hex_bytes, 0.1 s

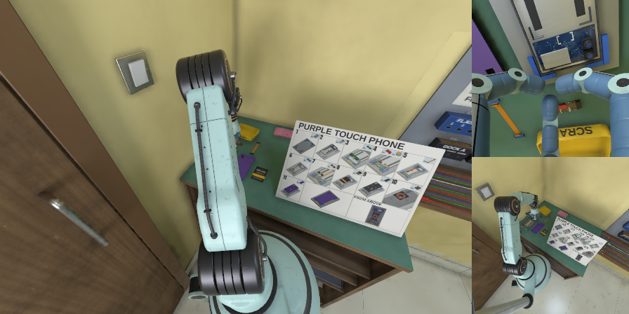R -25 558 683, 0 100 -1, -30 1 95, 13, tips 0 -15 132, 13 7 133, -13 7 132. Base. Head -97 43. Camera 599, 0 68 73, 100 0 0

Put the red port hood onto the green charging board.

7A2888808808803973E80800800800800800800800800800800800800800800
